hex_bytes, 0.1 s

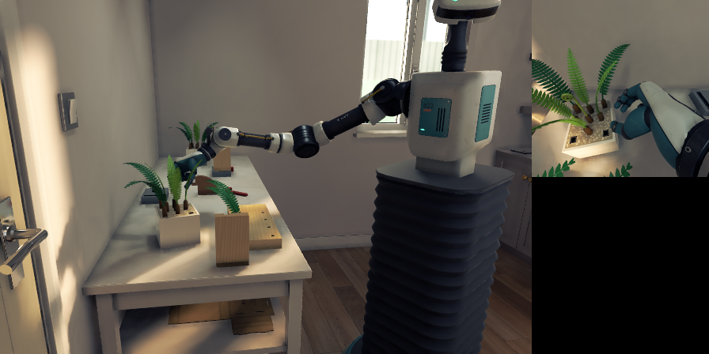R -286 348 1189, -7 75 -66, -100 -2 7, 25, tips 15 27 124, 24 67 126, 6 67 125, -10 40 66, -21 39 60. Base. Camera 1269, 0 26 97, 100 -1 0

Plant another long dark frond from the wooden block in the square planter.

74B7717948827FF783BCB800800800800800800800800800800800800800800800800800800
